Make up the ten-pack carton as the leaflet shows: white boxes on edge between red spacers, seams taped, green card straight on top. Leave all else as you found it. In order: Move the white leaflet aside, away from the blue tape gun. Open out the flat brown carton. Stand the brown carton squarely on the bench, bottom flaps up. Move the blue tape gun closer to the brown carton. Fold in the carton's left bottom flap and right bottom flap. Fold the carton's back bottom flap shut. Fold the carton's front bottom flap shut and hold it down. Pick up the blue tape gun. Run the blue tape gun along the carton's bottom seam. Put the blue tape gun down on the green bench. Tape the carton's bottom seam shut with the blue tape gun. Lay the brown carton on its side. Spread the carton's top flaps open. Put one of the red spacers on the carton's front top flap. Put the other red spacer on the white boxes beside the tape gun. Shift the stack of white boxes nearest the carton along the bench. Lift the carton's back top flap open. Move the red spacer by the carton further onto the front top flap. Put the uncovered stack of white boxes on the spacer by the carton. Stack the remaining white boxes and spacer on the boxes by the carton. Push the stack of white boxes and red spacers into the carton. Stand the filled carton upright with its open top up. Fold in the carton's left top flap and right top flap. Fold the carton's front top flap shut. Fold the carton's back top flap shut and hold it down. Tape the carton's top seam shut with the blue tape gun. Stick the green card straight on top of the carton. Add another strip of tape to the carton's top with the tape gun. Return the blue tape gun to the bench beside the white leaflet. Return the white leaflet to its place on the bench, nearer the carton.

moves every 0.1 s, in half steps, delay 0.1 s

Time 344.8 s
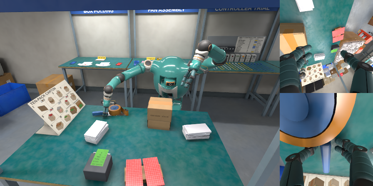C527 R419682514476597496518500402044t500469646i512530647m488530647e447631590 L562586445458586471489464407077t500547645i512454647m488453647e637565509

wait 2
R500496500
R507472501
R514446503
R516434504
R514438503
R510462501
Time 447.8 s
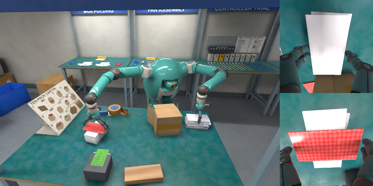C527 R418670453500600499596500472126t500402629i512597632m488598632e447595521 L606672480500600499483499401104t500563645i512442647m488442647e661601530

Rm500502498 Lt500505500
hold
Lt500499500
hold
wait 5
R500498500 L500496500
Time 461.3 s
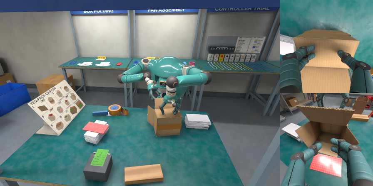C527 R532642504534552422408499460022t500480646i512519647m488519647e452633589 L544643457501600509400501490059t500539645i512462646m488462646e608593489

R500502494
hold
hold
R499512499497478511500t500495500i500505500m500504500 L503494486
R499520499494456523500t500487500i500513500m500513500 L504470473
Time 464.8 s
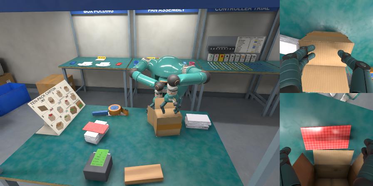C527 R533674507500600500599500516126t500404630i512596633m488595633e483609562 L545639454501600510400501490060t500539646i512463647m488462646e606591489

R493548501500496500500t500503502i500496502m500496502
R494554500t500501501i500499501m500499500
R497548500t500504502i500496502m500498501
R500528500t500500501i500499500
Ri500501499m500501499
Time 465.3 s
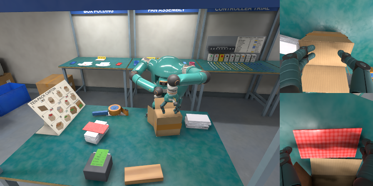C527 R532685507500600500598500518126t500407633i512592635m488592635e483615562 L545639454501600510400501490060t500539646i512463647m488462646e606591489

Rt500499500i500502499m500501499
hold
hold
hold
R500498503
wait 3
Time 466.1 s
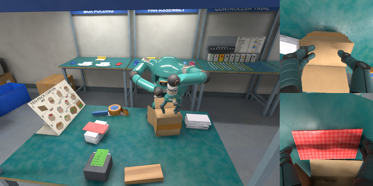C527 R532685507500600499598500518126t500406633i512593634m488593634e482616562 L545639454500600510400501490060t500539646i512463647m488462646e606591489

R500502500
R500508500
R500512500
R500512500
R500512500
R500500500
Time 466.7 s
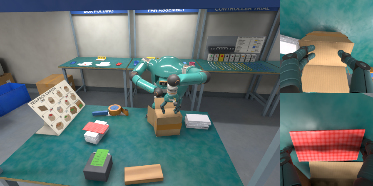C527 R532687507500600499598500518126t500405632i512594634m488593634e483617562 L545639454500600510400501490060t500539646i512463647m488462646e606591489

hold
hold
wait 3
R500498500m500501500
R500494500t500506504i500496503m500496504
Rt500513510i500488509m500488509
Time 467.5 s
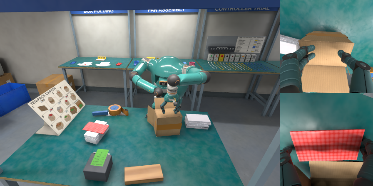C527 R532687507500600500598500518126t500406633i512593634m488593634e483617562 L545639454501600510400501490060t500539646i512463647m488462646e606591489

Rt500513509m500489507
Rt500513508i500486509m500489507
Rt500504502i500495502m500495502
Rt500507503i500493502m500493503
R499504501t500510505i500491503m500491504
Rt500512506i500491504m500490505
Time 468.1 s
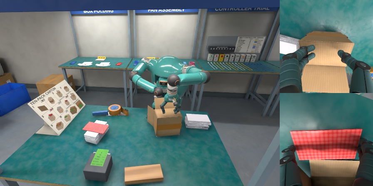C527 R532686507500600500598500518126t500412638i512587639m488587639e482616562 L545639454500600510400501490060t500539646i512463647m488462646e606591489

hold
hold
R500494500
R500484500
R504480496
R510484490497502500500
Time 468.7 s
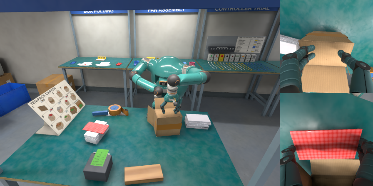C527 R532683507500600499598500518126t500413638i512587639m488586639e483615562 L545639454501600510400501490060t500539646i512463647m488462646e606591489

R521490482494506500500
R530494476494508500500
R533496473493510499500
R530496473493510499500
R518498482
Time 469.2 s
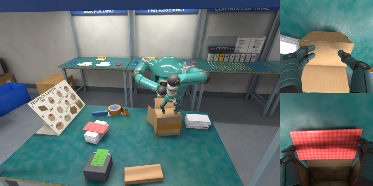C527 R539681501500600494599500511126t500413638i512587639m488586639e488615560 L545639454501600510400501490060t500539646i512463647m488462646e606591489

hold
hold
hold
R506510494
R511518489500498500500
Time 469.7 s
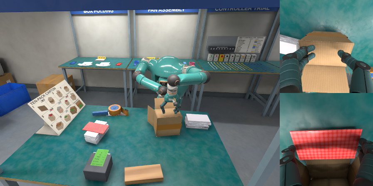C527 R540681499500600493599500510126t500413638i512587639m488586639e491615559 L545639454501600510400501491060t500539646i512463647m488462646e606591489

R509512492
hold
hold
hold
R500502500
R500506500i500491505m500492504
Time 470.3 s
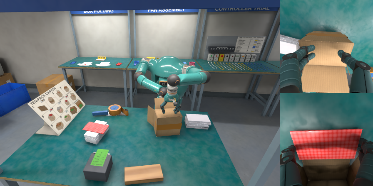C527 R542684498500600494599500511126t500413638i512587639m488586639e494616559 L545639454501600510400501490060t500539646i512463647m488462646e606591489

R500510500
R500512500
R500512500
R500500500
R500498500
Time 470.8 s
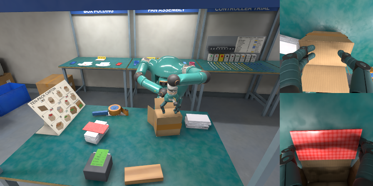C527 R542685498501600493599500511126t500413638i512587639m488587639e494617559 L545639454500600510400501490060t500539646i512463647m488462646e606591489

hold
hold
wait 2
Rt500509504i500493503m500494503 L544496516499476499500t500504500i500496500m500496500
Rt500503502i500498501m500498501 L587494534497452497500t500512500i500487500m500487500
Rt500499499i500501499m500501499 L607494540496444499500t500520500i500479500m500479500
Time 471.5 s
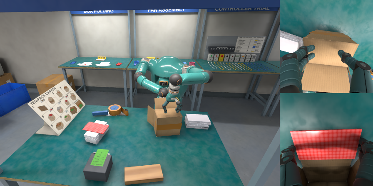C527 R542685498501600494599500511126t500413638i512587639m488587639e494617559 L551638456500600509402502478063t500541646i512461647m488461646e611591489

Rt500498498i500502498m500502498 L604498540496442499500t500526500i500475500m500479500
Rt500497497i500503497m500503497 L599504540497442497500t500517500i500480500m500481500
R499496501t500496497i500504497m500504497 L597512539499442496500t500511499i500489499
R499474507t500489491i500511493m500512493 L595528539499444496500t500505499
R496452513i500511493m500511493 L589544539497444497500
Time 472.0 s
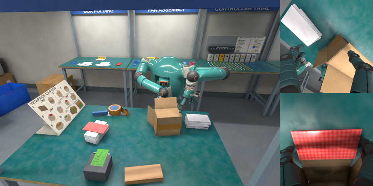C527 R542683499500600493599500511126t500406633i512593635m488593635e493616559 L581641468498600504432502427118t500568646i512433647m488433647e648588501

R480444523500494500500i500508495 L583556539497444497500t500502500i500499500m500499500
R459448529501488501500i500503498m500502498 L579562537497444497500t500500501
R433454538503482500500 L576566537497442497500t500499500
R418458545503476500500e414472538 L572562536497448497500t500499500
R409460548503474500500e412470545 L545538523499468499500
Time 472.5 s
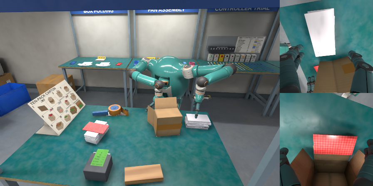C527 R531670506501600494598501522126t500400627i512600630m488600630e481610563 L602656478499600500474500403120t500569646i512432647m488432647e664587515

R409460548504474501500 L513512507
R408460546504474501500
R409460545504474501500
R408460549504474501500
R411460549503474503500e440474568
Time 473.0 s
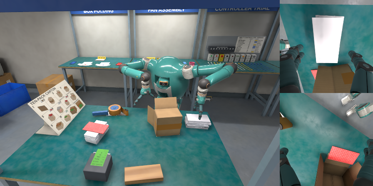C527 R505659519501600496589501546126t500399627i512600630m488599630e458603577 L605659479499600500483499401120t500569646i512432647m488432647e668586519

R409460548503474503500e447472566 Le501502499
R411460546504474501500e453480566
R409462548504474501500e457484568
R416460543501476501500e464480566 L500498500
R449478528503486500500
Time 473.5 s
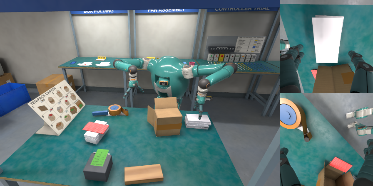C527 R480647533500600498575502566126t500399627i512600630m488599630e444597596 L605659479499600500483499402120t500569646i512432647m488432647e668586519

R484494507
hold
R501500499
L500504500500498500500
L504522496500496500500
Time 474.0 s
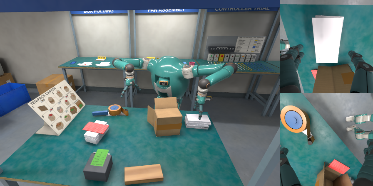C527 R476646535500600499572501569126t500399627i512600630m488599630e441596601 L605659479500600500483499401120t500569646i512432647m488432647e668586519

L509544492500496500500
L506554494
L501554499
L501554501
L500554500
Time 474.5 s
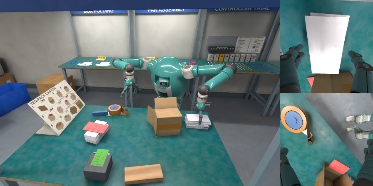C527 R476646535500600499572501569126t500399627i512600630m488599630e441596601 L607672478500600500485500401120t500569646i512432647m488432647e666587517

L500556500
L500550500
L500530500
L500510500
hold
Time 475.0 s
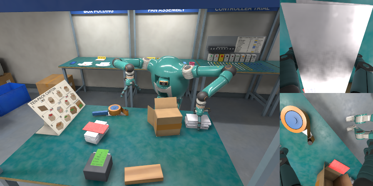C527 R476646535500600499572501569126t500399627i512600630m488599630e441596601 L607683479500600500485500401120t500569646i512432647m488432647e663590513

hold
hold
L500504500
L500508500
L500512500500498500500
L500512500
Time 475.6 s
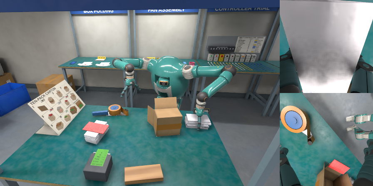C527 R476646535500600499572501569126t500399627i512600630m488599630e441596601 L607685479499600499485499401120t500569646i512432647m488432647e663590513

L500512500
L500500500
Li500501500m500501500
hold
Li500501500m500501500
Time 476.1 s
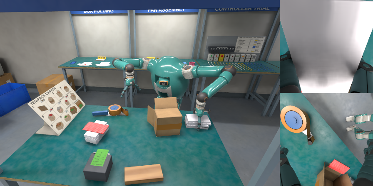C527 R476646535500600499572501569126t500399627i512600630m488599630e441596601 L606685479499600499486499401120t500569645i512432646m488432647e663590512

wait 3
Lt500497501i500503501m500502501
Lt500493502i500506502m500505502
Lm500505501
Li500504501
hold
Li500503500
Li500504500m500502500
hold
L500500500t500496500m500503500
L500498500
Lt500496500i500503500m500503500
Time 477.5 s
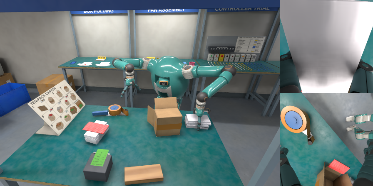C527 R476646535500600499572501569126t500399627i512600630m488599630e441596601 L606685479500600499486499401108t500563647i512438647m488438647e663590513

Lt500497500i500504500m500503500
Lt500497500
Li500503500m500503500
Lt500497499i500503500m500503500
Li500503500m500503500
Lt500496500i500503500m500503500
Lt500496500i500503500m500504500
Li500504500
Lt500496500i500504500m500504500
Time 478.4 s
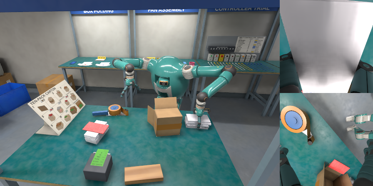C527 R476646535500600499572501569126t500399627i512600630m488599630e441596601 L606685478499600499486499401092t500555646i512445647m488446647e663590513

Lt500495500i500505500m500504500
Lt500493500i500505500m500505500
Lt500491500i500505500m500506500
Lt500489500i500505500m500506500
Lt500488500i500507500m500507500
Lt500487500i500508500m500508500
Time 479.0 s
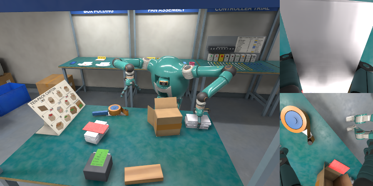C527 R476646535500600499572501569126t500399627i512600630m488599630e441596601 L606685478499600499486499401084t500551646i512450647m488451647e663590513

Lt500486499i500509500m500509500
L501494501t500485499i500510500m500510500
L501472501t500485499i500511500
L499444501t500485499i500512500m500512500
L494422514t500484499
L493412530501498499500t500483499i500513500m500513500
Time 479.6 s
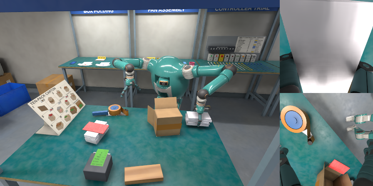C527 R476646535500600499572501569126t500399627i512600630m488599630e441596601 L606676479499600499486499401082t500550646i512451647m488451647e665588515

L490412538501496499500
L487414544501494499500
L484416544
L483416542501496499500
L477418542501496499500
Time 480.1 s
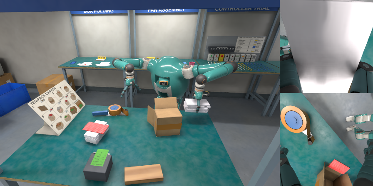C527 R476646535500600499572501569126t500399627i512600630m488599630e441596601 L603652490500600500489500401082t500550646i512451647m488451647e669584522

L469422542501496499500
L452432542501494499500
L438446542501494499500
L425468538500494500500
L414486535500494500500e424504429
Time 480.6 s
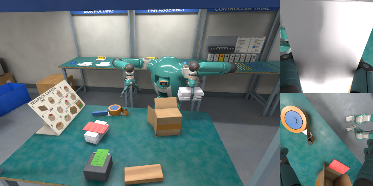C527 R476646535500600500572501569126t500399627i512600630m488599630e441596601 L587634503501600500496500400082t500550646i512451647m488451647e660585512

L412502533500496500500
L412512533497496500500
L415528533497494500500
L419540529499494501500
L431554521499494501500
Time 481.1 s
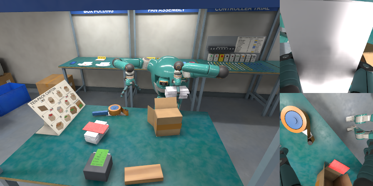C527 R476646535500600500572501569126t500399627i512600630m488599630e441596601 L565638512502600499500499400082t500550646i512451647m488451647e640586498

L438566514499494501500
L443574505499496501500
L448578495497496503500e445536481
L449578486497494503500e451536487
L452574477497494503500e456534490
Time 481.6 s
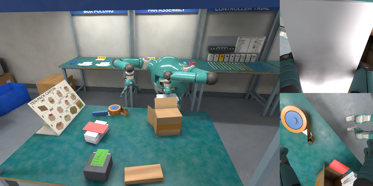C527 R476646535500600499572501569126t500399627i512600630m488599630e441596601 L549658513501600497505497400082t500550646i512451647m488451647e620595490

L459578470496496501500
L469574469496496501500
L485546479
hold
hold
